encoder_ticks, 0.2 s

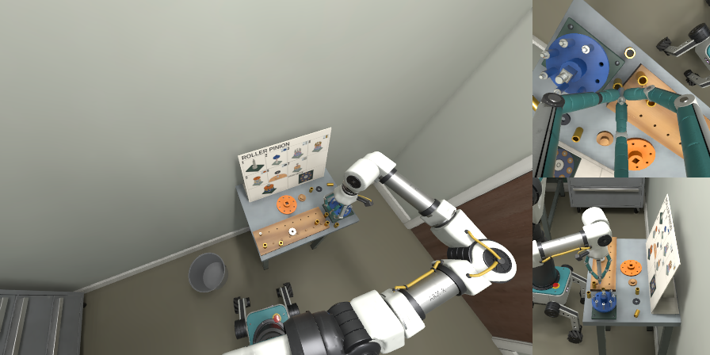R joints -24 101 42 111 -79 93 102, 443 -380 904, 0 1 -100, -27 96 1, 6, tips 0 -9 199, 8 5 199, -9 5 199. Torso joints 218. Base. Camera 194 -26 1723, 50 -12 -86, -24 -97 0
1772,3194,2531,3313,1152,3111,3214,6,0,-9,199,8,5,199,-9,5,199,218,0,0,2048

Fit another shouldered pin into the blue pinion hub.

1794,3142,2516,3277,1107,3146,3145,0,0,-2,197,-3,-1,194,2,0,195,218,0,0,2048
